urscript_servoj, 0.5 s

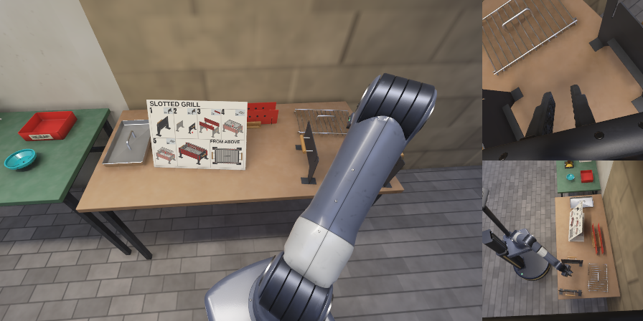R joints 56 52 63 14 35 -25, 464 -540 202, 40 -34 -85, -65 -76 0, 24. Torso joints 541. Base. Camera 13 123 785, 62 -24 -75, -36 -93 0
servoj([0.9731, 0.9096, 1.1032, 0.2474, 0.6058, -0.4337])
rq_move(199)
set_torso([0.541])
set_base([0.000, 0.000, 0.0000])

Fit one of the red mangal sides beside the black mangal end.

servoj([0.9734, 0.9101, 1.1022, 0.2478, 0.6065, -0.4345])
set_base([0.070, 0.020, -0.0604])
